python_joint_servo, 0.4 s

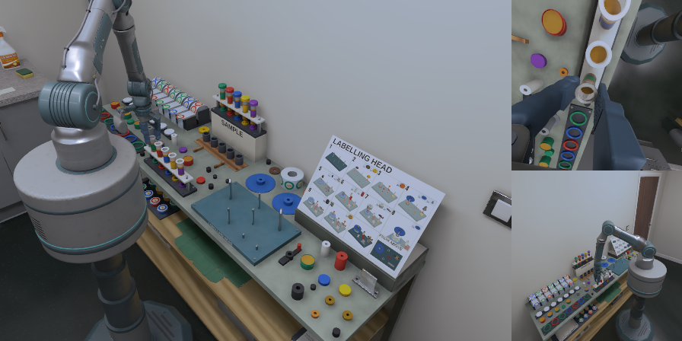R joints -39 54 116 -2 10 -46, 390 289 994, 1 0 -100, -100 5 -1, 29. Torso joints 470. Base. Camera -286 -1028 1902, 57 56 -60, 71 -70 2
arm.servo_j([-0.680, 0.936, 2.023, -0.030, 0.175, -0.808])
arm.gripper.move(0.029)
torso.move(0.470)
base.move(0.000, 0.000, 0.000)

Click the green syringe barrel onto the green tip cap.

arm.servo_j([-0.679, 0.971, 2.002, -0.011, 0.168, -0.829])
arm.gripper.move(0.000)
